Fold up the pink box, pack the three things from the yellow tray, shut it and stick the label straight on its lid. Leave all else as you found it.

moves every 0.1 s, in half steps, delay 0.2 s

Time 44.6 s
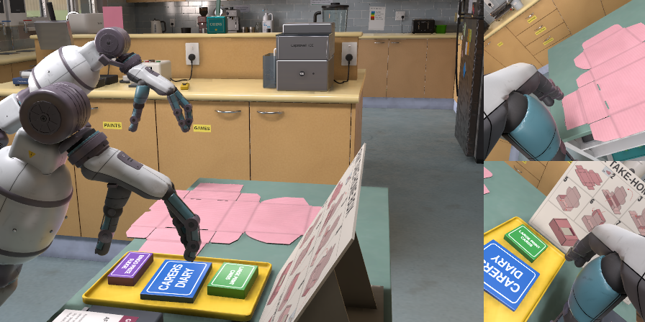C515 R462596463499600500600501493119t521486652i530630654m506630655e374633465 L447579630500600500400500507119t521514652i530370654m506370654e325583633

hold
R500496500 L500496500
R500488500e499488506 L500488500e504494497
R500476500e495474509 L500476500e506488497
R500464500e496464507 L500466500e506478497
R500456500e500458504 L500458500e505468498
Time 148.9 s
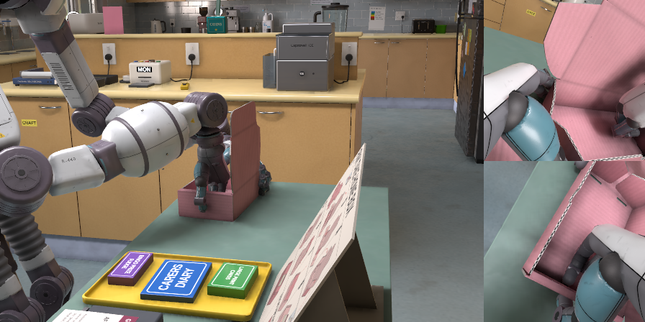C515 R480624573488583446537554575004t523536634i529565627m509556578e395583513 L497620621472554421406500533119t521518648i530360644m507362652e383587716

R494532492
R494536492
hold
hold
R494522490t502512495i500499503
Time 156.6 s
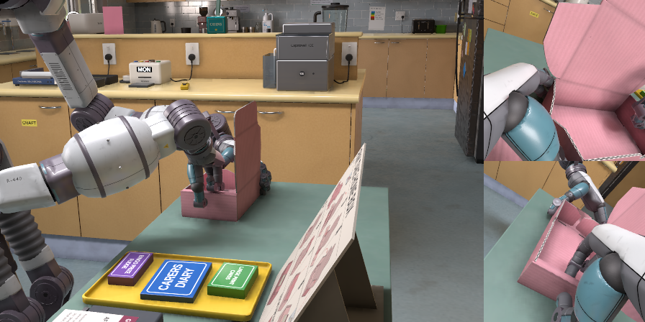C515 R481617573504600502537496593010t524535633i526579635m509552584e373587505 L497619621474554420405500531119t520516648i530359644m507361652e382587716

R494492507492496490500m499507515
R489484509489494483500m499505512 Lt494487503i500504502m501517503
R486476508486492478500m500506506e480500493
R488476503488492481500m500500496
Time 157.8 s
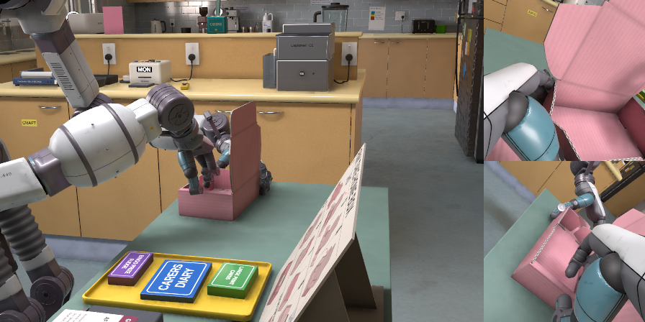C515 R479610573520598493532500595017t524533633i526584635m508556597e369587502 L498619621473554421405500532119t518519648i530360645m507363653e383586717

hold
hold
Lt499491503i500502501m500509502
Lt500499500i500501500m500501500
Lt500501500i500499500m500499500
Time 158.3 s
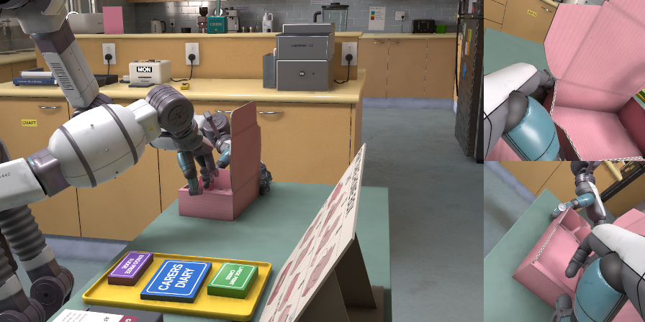C515 R479610573520598494532500595016t524533633i526584635m508555593e369587502 L497619621473554421405500533119t519520648i530360645m507362653e383587716

Lt500500499i500499499m500499499
Lt499501499i500499499
Lt499501499i500499499m500499499
Lt500505497i500495496m500496497
Lt502511494i500489492m499492492
Lt501514493i500485489m499487488
Lt499513491i500488490m499487488
Lt501512490i500493494m500489490
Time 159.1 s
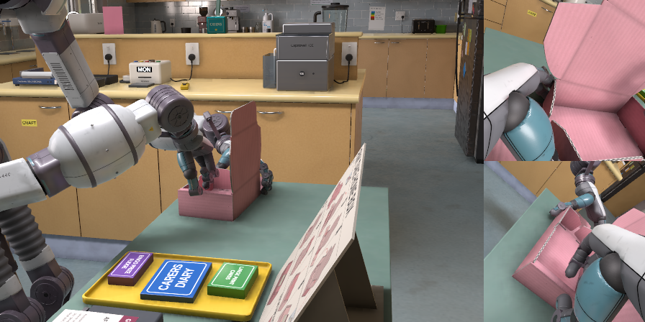C515 R479610573520598494532500595016t524533633i526584635m508555593e369587502 L497620621473554421405500533119t520527643i530351639m507356647e383587716

Li500497497m500493493
hold
Lt501501498
hold
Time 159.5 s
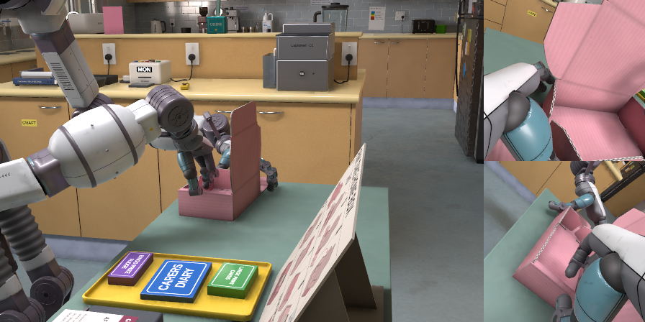C515 R479610573520598494532500595016t524533633i526584635m508555593e369587502 L497620621473554421405500533119t521541633i530341631m506343635e383587716

hold
hold
Li499500501
Li499501502
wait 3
L511490526500502500500
L521480550
L528474562500504500500
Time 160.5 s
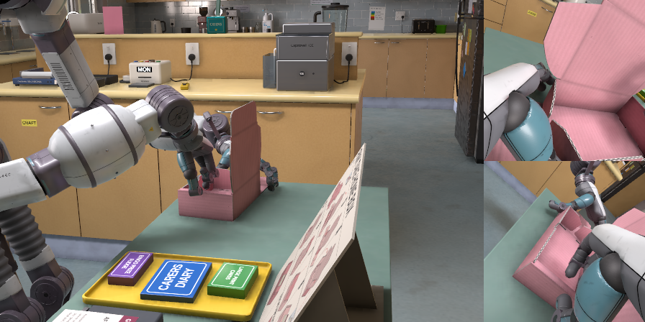C515 R479611573520598494532500595016t524533633i526584635m508555593e369587502 L497620621473554421406500533119t521542632i530342632m506342633e383587716

L525474561502506499500
L527466558509512496500
L523462551515518494500
L522458543518520490500
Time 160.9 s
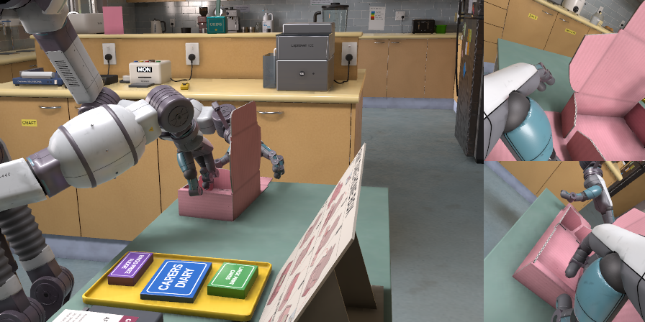C515 R479611573520598494532500595016t524533633i526584635m508555593e369587502 L503614634470556422407501536119t521542632i530342632m506342633e387583722

L515460537521522489500
L513460531521524487500
L515460531521524487500
L514464529521524489500
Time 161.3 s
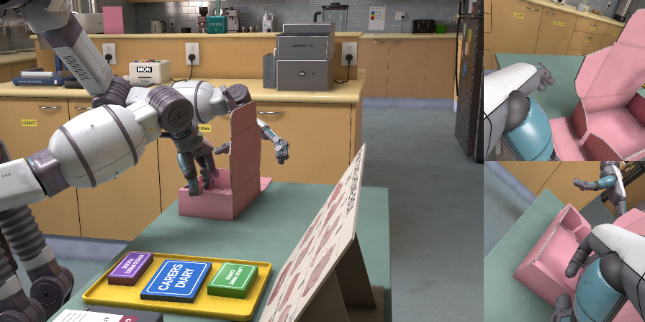C515 R479611573520598494532500595016t524533633i526584635m508555593e369587502 L507605644464568436414501550119t521542632i530342632m506342633e396575729

L513464527520524490500
L510476518512514493500
hold
hold
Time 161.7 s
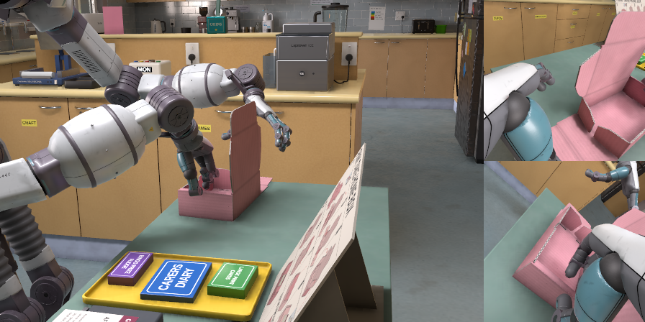C515 R479611573520598493532500595016t524533633i526584635m508555593e369587502 L509598650461579453423500564119t521542632i530342632m506342633e406566733

L500498500500500500500
hold
Lt500498503i499504504m499509504
Lt504491510i496512512m499546508
